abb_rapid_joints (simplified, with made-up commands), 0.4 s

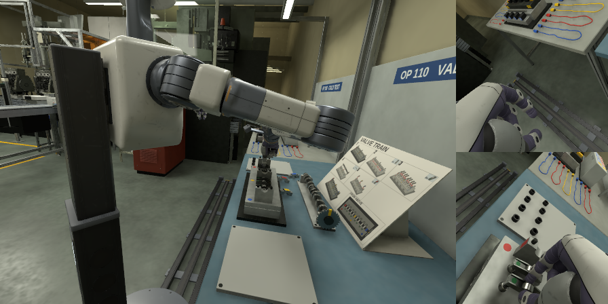R joints 71 46 -87 107 55 -50 32, 548 -109 965, 1 0 -100, 79 61 1, 1, tips 15 36 124, 16 59 125, 7 45 63, -10 43 56, -22 41 51. L joints 74 78 -69 110 60 -72 52, 545 420 1103, 0 0 -100, -95 -30 0, 0, tips 16 -48 121, 21 -80 125, 6 -43 74, -10 -40 66, -22 -39 59. Torso joints 782. Base. Camera -187 -659 1270, 65 71 -28, 75 -66 7
T_ROB_R: MoveAbsJ [71.1,46.0,-87.5,107.2,55.3,-50.0,32.0], v10, fine, tool0;
T_ROB_R: g_MoveTo 0.8;
T_ROB_R: Set_thumb [15.2,36.0,124.4];
T_ROB_R: Set_index [16.3,59.1,125.2];
T_ROB_R: Set_middle [6.5,44.6,63.0];
T_ROB_R: Set_ring [-9.9,42.7,56.1];
T_ROB_R: Set_little [-21.6,41.5,51.2];
T_ROB_L: MoveAbsJ [74.1,77.7,-69.2,110.0,60.3,-71.9,51.9], v10, fine, tool0;
T_ROB_L: g_MoveTo 0.0;
T_ROB_L: Set_thumb [16.4,-47.7,121.0];
T_ROB_L: Set_index [21.0,-80.5,125.1];
T_ROB_L: Set_middle [6.0,-43.2,74.5];
T_ROB_L: Set_ring [-9.9,-40.0,65.7];
T_ROB_L: Set_little [-21.6,-38.7,59.1];
Set_torso [782.1];
Set_base [0.0,0.0,0.0];

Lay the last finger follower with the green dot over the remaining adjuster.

T_ROB_R: MoveAbsJ [69.7,45.9,-87.6,106.8,53.2,-49.0,32.9], v30, fine, tool0;
T_ROB_R: g_MoveTo 0.0;
T_ROB_R: Set_thumb [15.9,46.6,120.9];
T_ROB_R: Set_index [17.7,48.7,121.7];
T_ROB_R: Set_middle [6.5,44.6,62.9];
T_ROB_R: Set_ring [-10.0,43.0,55.9];
T_ROB_R: Set_little [-20.9,40.6,51.9];
T_ROB_L: Set_thumb [16.5,-47.5,121.1];
T_ROB_L: Set_middle [6.0,-43.2,74.6];
T_ROB_L: Set_ring [-9.9,-40.0,65.8];
T_ROB_L: Set_little [-21.4,-38.7,59.1];
Set_base [0.1,0.0,0.0];
